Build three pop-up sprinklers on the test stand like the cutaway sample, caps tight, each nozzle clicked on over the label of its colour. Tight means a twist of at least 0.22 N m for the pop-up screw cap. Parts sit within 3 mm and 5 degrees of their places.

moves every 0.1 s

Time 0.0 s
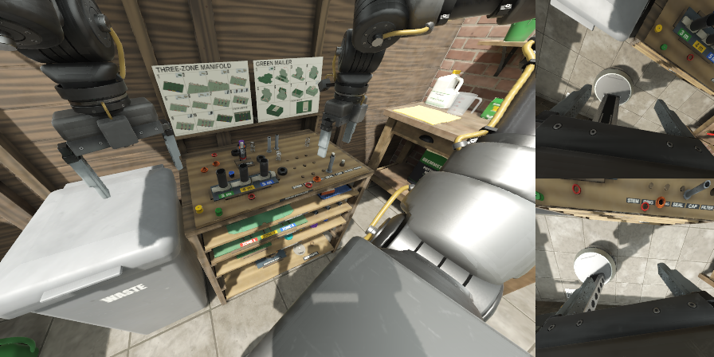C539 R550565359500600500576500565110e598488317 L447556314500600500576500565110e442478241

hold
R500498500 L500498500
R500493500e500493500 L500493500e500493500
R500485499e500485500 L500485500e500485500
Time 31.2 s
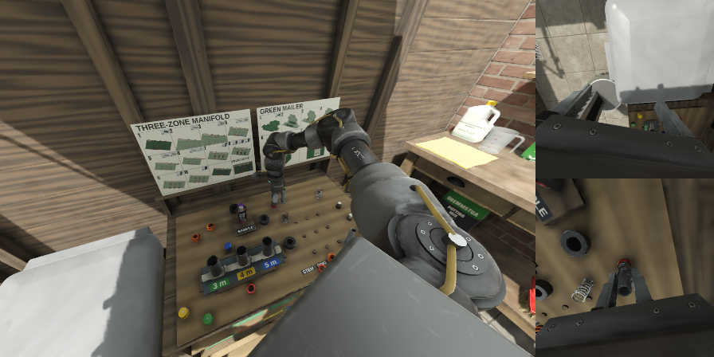C539 R512659400500600500480500598025e555558369 L372592245500600500494500600110e370507185

hold
hold
hold
R500501501499500500511
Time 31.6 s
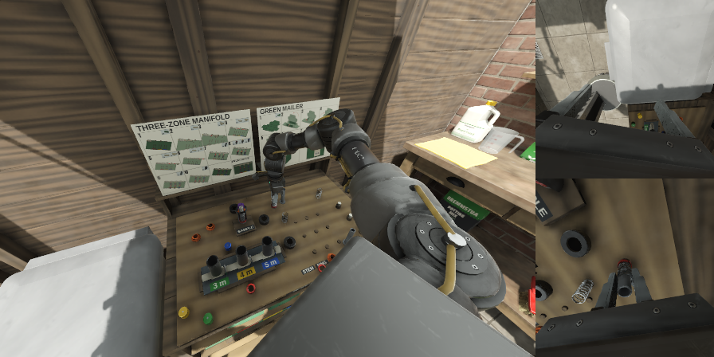C539 R512659400500600500480500598025e555558369 L372592245500600500494500600110e370507185

hold
hold
R500500500
R500498500
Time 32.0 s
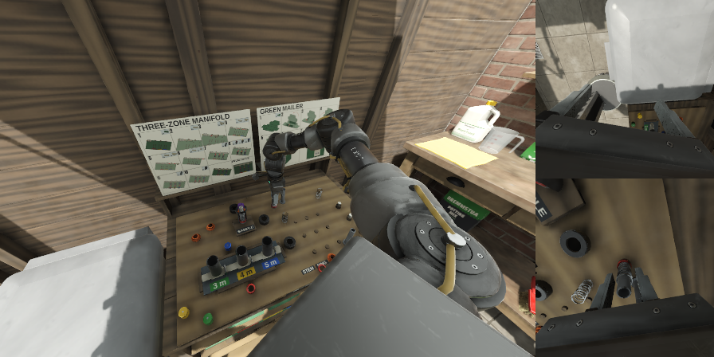C539 R512660400500600499480501598036e554558369 L372592245500600500494500600110e370507185

R500492500
R500485500
R500484500
R500486499
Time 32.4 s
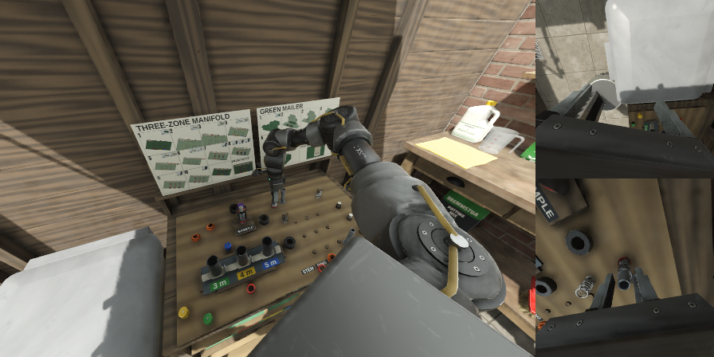C539 R512655400500600500480500598036e556555369 L372592245500600500494500600110e370507185

R500492499
R500497500
hold
R500500500500500500477
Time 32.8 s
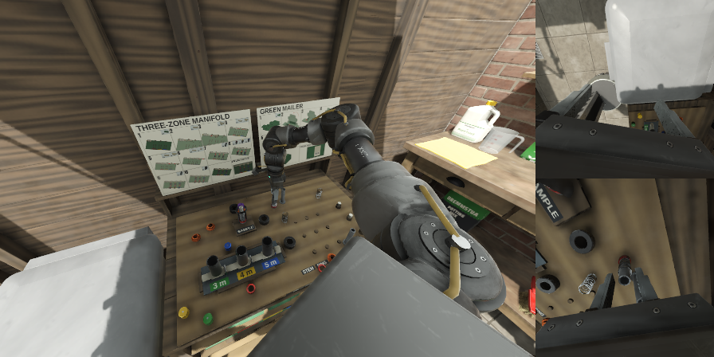C539 R512653400500600500480500598036e556554369 L372592245500600500494500600110e370507185

hold
hold
hold
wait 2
R500499500500500500494
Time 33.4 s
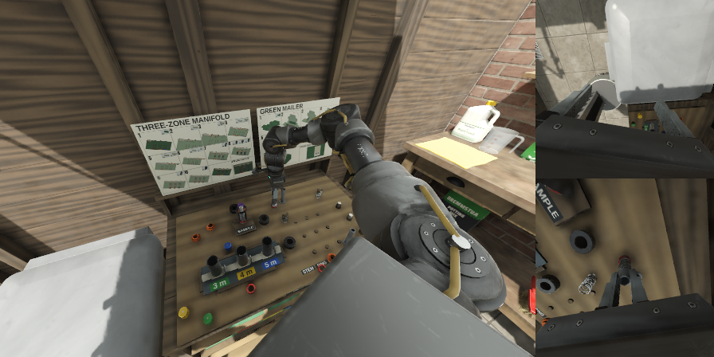C539 R512653400500600500480500598018e556554369 L372592245500600500494500600110e370507185

R500496500
R500491499500499500500
R498483493500497500500
R494476485500495500500
